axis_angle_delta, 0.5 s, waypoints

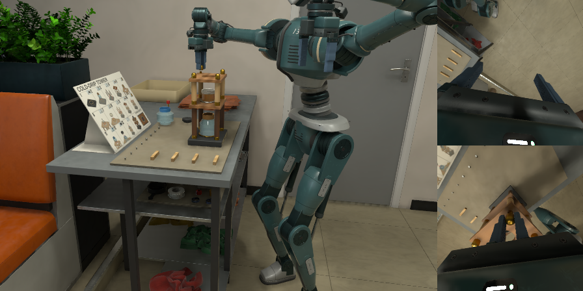R 394 -258 322, 0 0 -100, -86 -50 0, 19. L 290 420 413, 0 0 -100, 0 100 0, 110. Base. Camera 877 1257 534, -33 -88 -34, -94 35 2

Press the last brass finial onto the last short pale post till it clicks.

right position: 0.0 -0.1 -0.9; rotation: -0.74 -0.67 0.10 0.7; gripper: 0.0
base: 0.0 0.0 0.0
